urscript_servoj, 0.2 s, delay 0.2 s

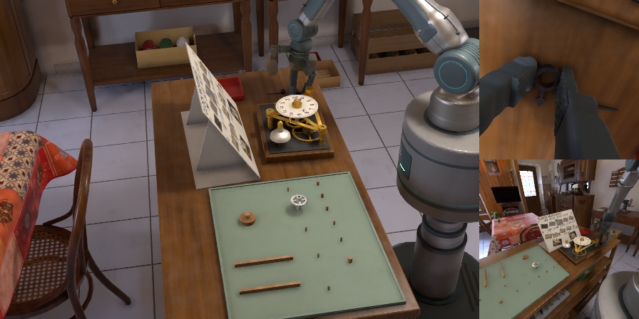R joints 40 47 101 9 28 35, 483 -353 12, 10 1 -99, 99 12 10, 26. Torso joints 165. Base. Camera 555 1607 1242, 5 -79 -61, -100 -3 -5
servoj([0.6958, 0.8208, 1.7680, 0.1639, 0.4862, 0.6141])
rq_move(181)
set_torso([0.165])
set_base([0.000, 0.000, 0.0000])

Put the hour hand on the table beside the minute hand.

servoj([0.6951, 0.8124, 1.7672, 0.1610, 0.4973, 0.6184])
rq_move(149)
set_base([0.000, 0.000, 0.0001])
